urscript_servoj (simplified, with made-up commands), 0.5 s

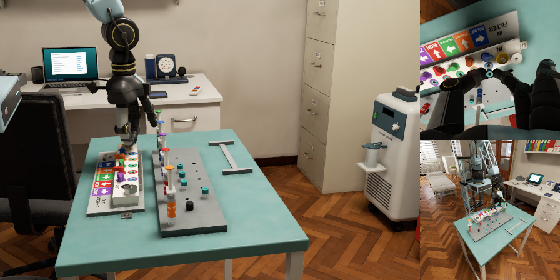R joints 50 24 36 136 -25 25 -57, 484 -120 85, 3 5 -100, 44 89 6, 10, tips 0 -19 175, 30 109 169, 0 15 178, -30 108 169. Torso joints 523. Camera 395 -1228 466, 25 91 -34, 96 -27 -1
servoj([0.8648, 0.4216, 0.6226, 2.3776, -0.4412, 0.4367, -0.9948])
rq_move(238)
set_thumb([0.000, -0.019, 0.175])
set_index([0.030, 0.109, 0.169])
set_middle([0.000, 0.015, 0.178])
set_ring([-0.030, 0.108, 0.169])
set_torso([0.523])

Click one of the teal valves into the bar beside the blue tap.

servoj([0.8435, 0.4489, 0.5967, 2.3736, -0.4615, 0.4228, -0.9807])
rq_move(255)
set_thumb([0.000, -0.016, 0.174])
set_index([0.030, 0.115, 0.165])
set_middle([0.000, 0.010, 0.177])
set_ring([-0.030, 0.109, 0.168])
